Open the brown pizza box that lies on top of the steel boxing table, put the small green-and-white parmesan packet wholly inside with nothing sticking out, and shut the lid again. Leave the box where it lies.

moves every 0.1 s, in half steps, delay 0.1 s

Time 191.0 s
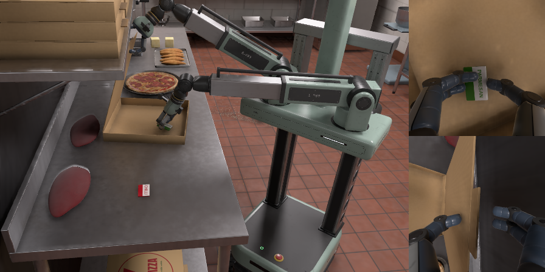C532 R422626615431564468435425491050t500466631i512533632m488533632e487598633 L462709602460590515547506588023t500524629i512494630m488474631e511653589

hold
hold
hold
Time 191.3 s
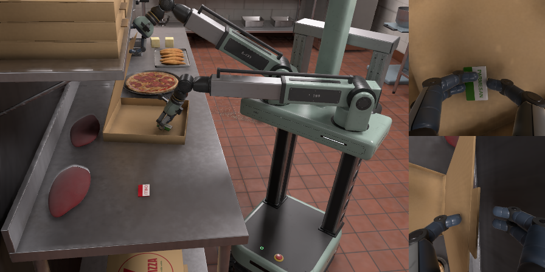C532 R422626615431564468435425491050t500466631i512533632m488533632e487598633 L462709602460590515547506588023t500524629i512494630m488474631e511653590

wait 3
L502496499500498500500t500499500m500502499
L502496499498498499500t500499500m500501500
Lt500502500i500498500m500498500
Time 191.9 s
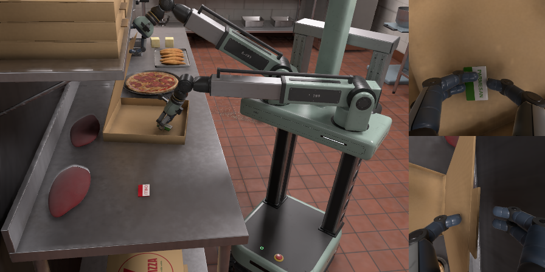C532 R422626615431564468435425491050t500466631i512533632m488533632e487598633 L462709602460590515546506588023t500524630i512494630m488474631e512653589

R503498497 L501496498t500505500i500495500m500495500
R511500497499496498500 L501488498t500510499i500483500m500489505
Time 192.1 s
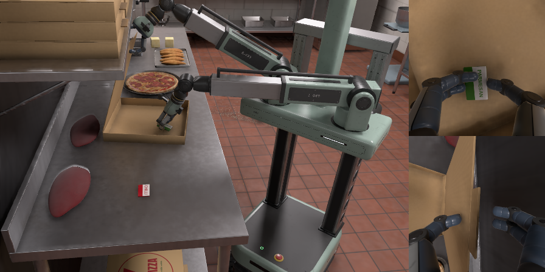C532 R422626615431564468435425491050t500466631i512533632m488533632e487598633 L462709602460590514546506589024t500525630i512493630m488473631e512653590

R524502496497492497500 L505474497t500513505i500476506m500488511
R540504498493486496500 L514452495501504502500t500508504i500477506m500493507
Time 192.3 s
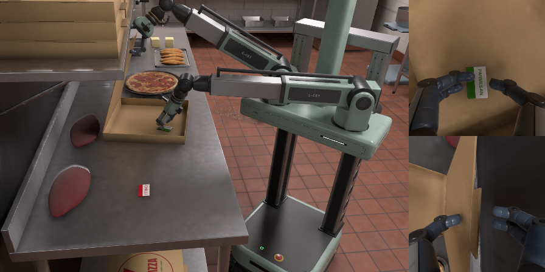C532 R423626615431565467434425491050t500466631i512533632m488533632e487598633 L462708602460590514546506589037t500531629i512485630m488467634e511653590

R556508498491480494500 L527432493503508505500i500483505m500499500
R579516498488474491500 L556424486505514512500
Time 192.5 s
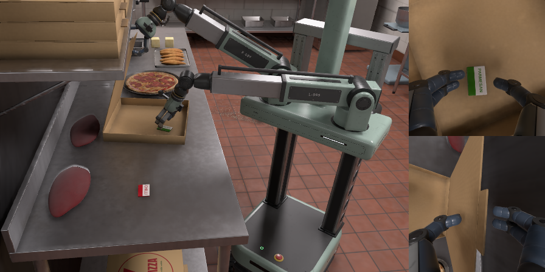C532 R426626615433565462434426490050t500466631i512533632m488533632e488598634 L463704602459590515547506588054t500537633i512470635m488462640e512650590

R596526497487468488500 L583424483506518516500i500496500
R608544498485464486500 L608436481509522521500
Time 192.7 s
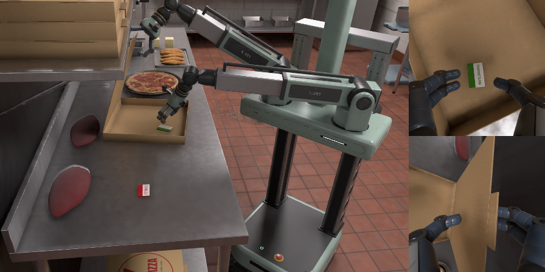C532 R433628614438565455433427487050t500466631i512533632m488533632e491599637 L467697601457589518550507586055t500537634i512465636m488464637e516645588

R613560497483460485500 L622448483510524523500t500500501m500500499
R609574496484460483500 L628458486514526524500t500501501
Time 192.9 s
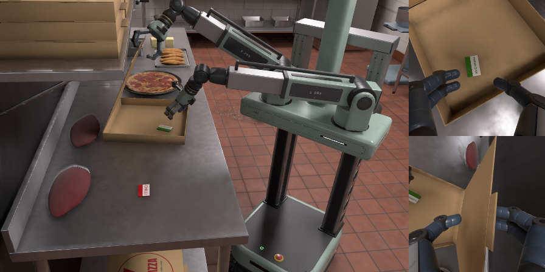C532 R442632614446565447431429483050t500466631i512533632m488533632e496602641 L477692599453585523555508583055t500537634i512464636m488464636e527642584

R603584494484462483500 L625458488515524523500
R597592495484464483500 L614458493514522518500
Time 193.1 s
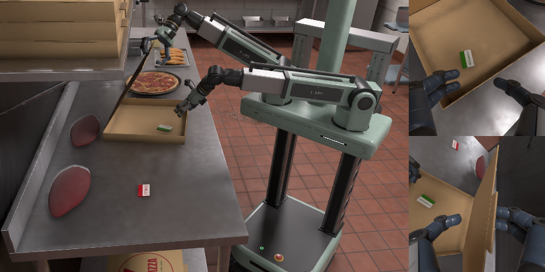C532 R452638613455564438431431479050t500466631i512533632m488533632e500608645 L487689598449581530561509579056t500537635i512464636m488464636e540641580

R592600496486466484500 L597460495512520516500
R586606494486468484500 L572468501510516511500
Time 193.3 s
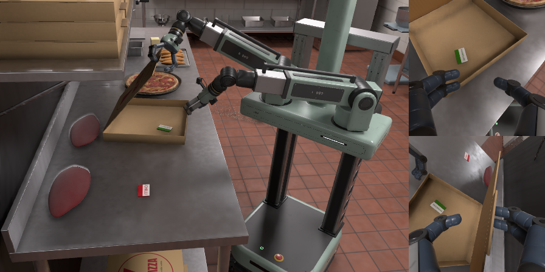C532 R460646613465563431430433475050t500466631i512533632m488533632e503615648 L497685598447576536565510576056t500537635i512464636m488464636e552641576

R579608492488470484500 L548478500506510508500
R573612490489474487500 L525486500503506503500
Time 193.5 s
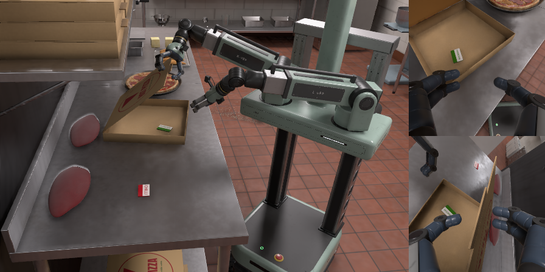C532 R467656612474561425430435471050t500466631i512533632m488533632e505623650 L503682598446573541568510573056t500537635i512464636m488464636e560640573

R566616493491476487500
R560620491493476488500
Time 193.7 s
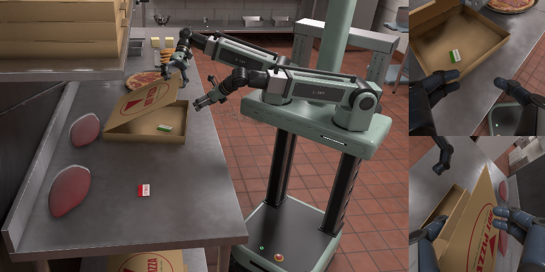C532 R473665611482559421430437468050t500466631i512533632m488533632e507632652 L505681598446573542569510572056t500537635i512464636m488464636e563640573

R554620492493478488500
R543614493494482490500
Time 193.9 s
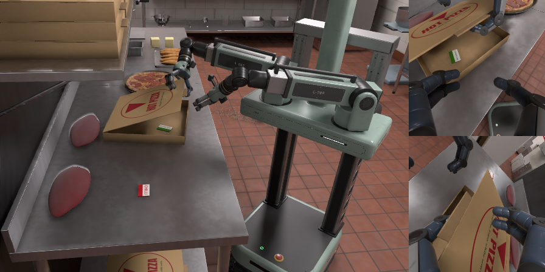C532 R479676611490558419430438465050t500466631i512533632m488533632e508640652 L505681598446573542569510572056t500537635i512464636m488464636e563640572

R533602492496486493500
R522582494499490496500
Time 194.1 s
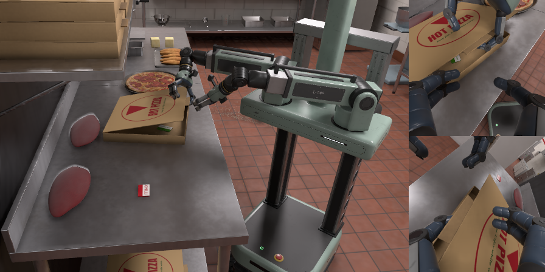C532 R482685610496556417430439463050t500466631i512533632m488533632e509649652 L505681598446573542569510572056t500537635i512464636m488464636e563640572

R516562496
R509544496501496498500
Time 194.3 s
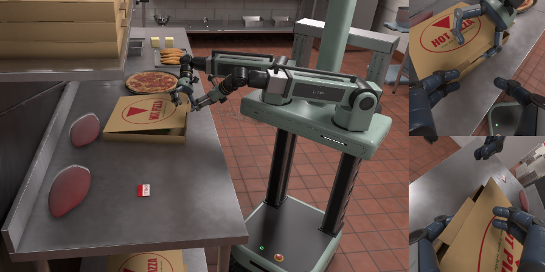C532 R484692610499555417430440461050t500466631i512533632m488533632e509656652 L505681598446573542569510572056t500537635i512464636m488464636e563640572

R505532497
R503524497
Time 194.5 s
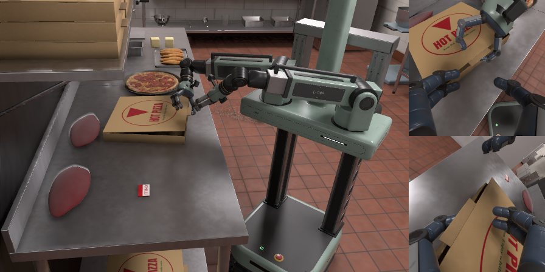C532 R485696610500555417430440461050t500466631i512533632m488533632e509659652 L505681598446573542569510572056t500537635i512464636m488464636e563640572

R501518498
R501514498
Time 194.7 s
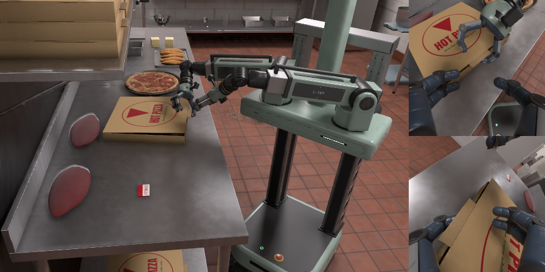C532 R485698609500555417430440460050t500466631i512533632m488533632e509661652 L505681598446573542569510572056t500537635i512464636m488464636e563640572

R501510498
R501510498
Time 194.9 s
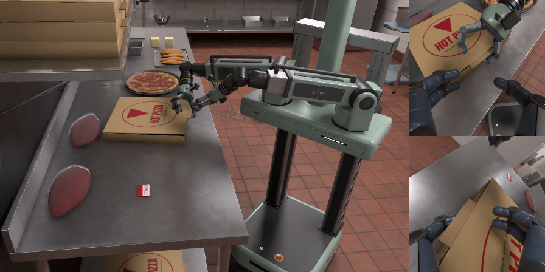C532 R485700609500555417430440460050t500466631i512533632m488533632e508662652 L505681598446573542569510572056t500537635i512464636m488464636e563640572

R501508498
R501510498
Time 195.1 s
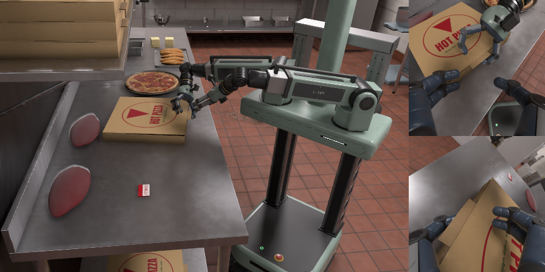C532 R485701609500555417430440460050t500466631i512533632m488533632e508663652 L505681598446573542569510572056t500537635i512464636m488464636e563640572

R502510499
R502510499
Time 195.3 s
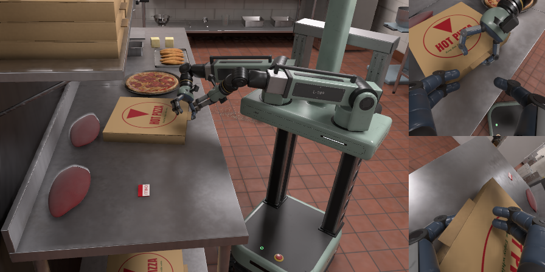C532 R485702609500555417430440460050t500466631i512533632m488533632e508664652 L505681598446573542569510572056t500537635i512464636m488464636e563640572

R502510499
hold
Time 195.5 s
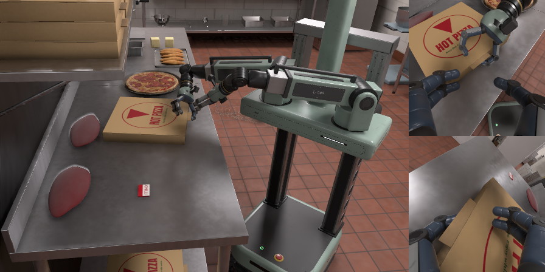C532 R485703609500555417430440460050t500466631i512533632m488533632e509664652 L505681598446573542569510572056t500537635i512464636m488464636e563640572

hold
hold
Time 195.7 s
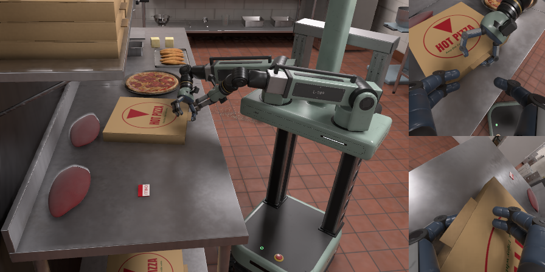C532 R485703609500555417430440460050t500466631i512533632m488533632e509665652 L505681598446573542569510572056t500537635i512464636m488464636e563640572

hold
R503500513502498501500
R505500528
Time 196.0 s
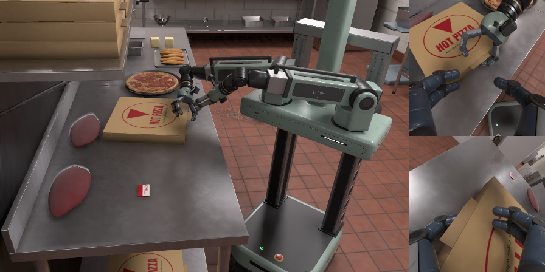C532 R485703609500555417430440460050t500466631i512533632m488533632e509665652 L505681598446573542569510572056t500537635i512464636m488464636e563640572

R510500546
R514496556
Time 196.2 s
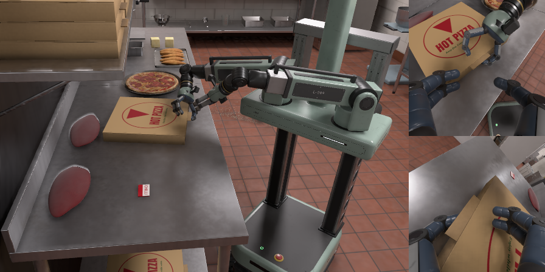C532 R486704612501556417431440459050t500466631i512533632m488533632e508665654 L505681598446573542569510572056t500537635i512464636m488464636e563640572

R516486556
R514470547
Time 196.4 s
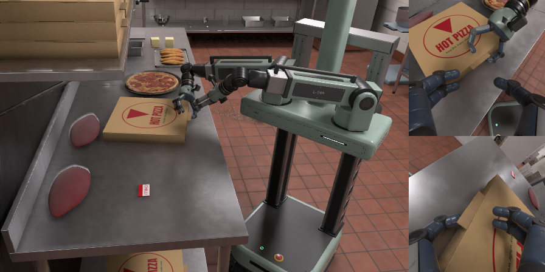C532 R487703617501556417431440459050t500466631i512533632m488533632e509665657 L505681598446573542569510572056t500537635i512464636m488464636e563640572

R509444529
R504418509
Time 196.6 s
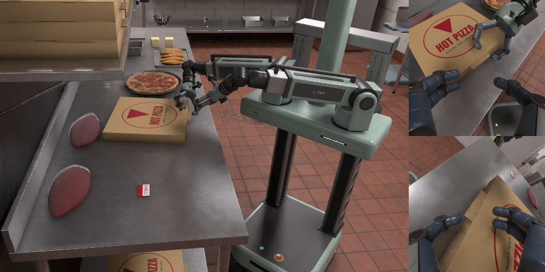C532 R488701621500556417431440459050t500466631i512533632m488533632e510664661 L505681598446573542569510572056t500537635i512464636m488464636e563640572

R499402487
R495398474
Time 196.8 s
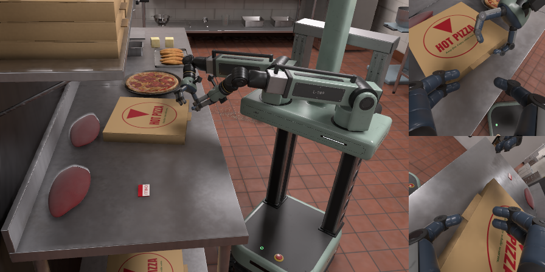C532 R488694622500556417431441459050t500466631i512533632m488533632e510659662 L505681598446573542569510572056t500537635i512464636m488464636e563640572

R494410469
R493426471
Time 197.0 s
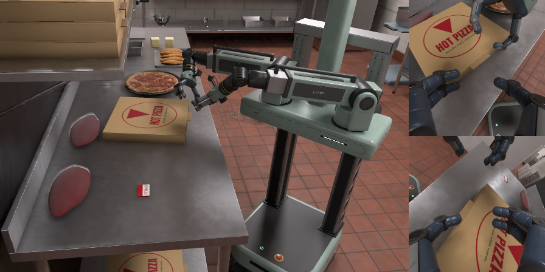C532 R487685620501556417431441459050t500466631i512533632m488533632e510652661 L505681598446573542569510572056t500537635i512464636m488464636e563640572

R496446476
R497462481
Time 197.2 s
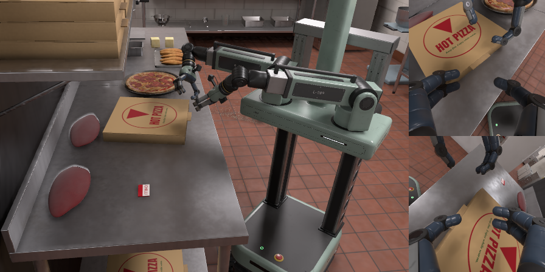C532 R487680618501556417431441459050t500466631i512533632m488533632e510647659 L505681598446573542569510572056t500537635i512464636m488464636e563640572

R499478487
hold
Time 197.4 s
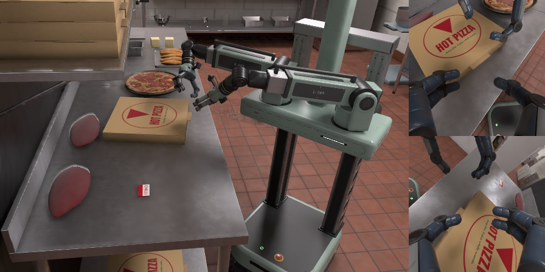C532 R487677616501556417431441459050t500466631i512533632m488533632e509644658 L505681598446573542569510572056t500537635i512464636m488464636e563640572

hold
hold
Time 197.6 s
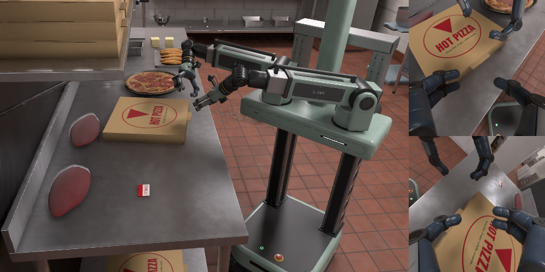C532 R487676616501556417431441459050t500466631i512533632m488533632e509644657 L505681598446573542569510572056t500537635i512464636m488464636e563640572

hold
hold
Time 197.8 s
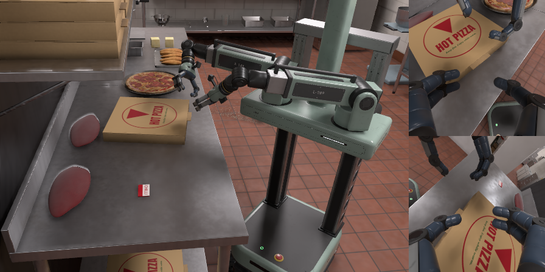C532 R487676616501556417431441459050t500466631i512533632m488533632e509644657 L505681598446573542569510572056t500537635i512464636m488464636e563640572

hold
hold
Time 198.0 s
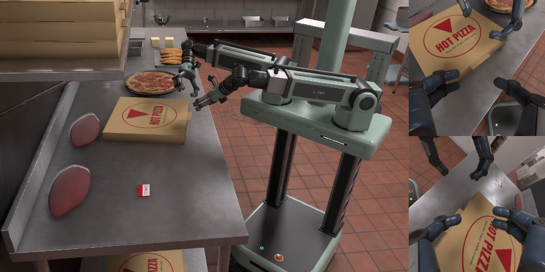C532 R487676616501556417431441459050t500466631i512533632m488533632e509644657 L505681598446573542569510572056t500537635i512464636m488464636e563640572

hold
hold
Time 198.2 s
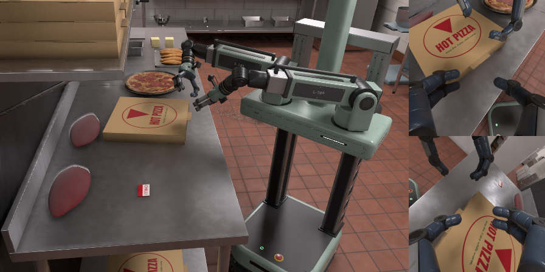C532 R487676616501556417431440459050t500466631i512533632m488533632e509644657 L505681598446573542569510572056t500537635i512464636m488464636e563640572

done
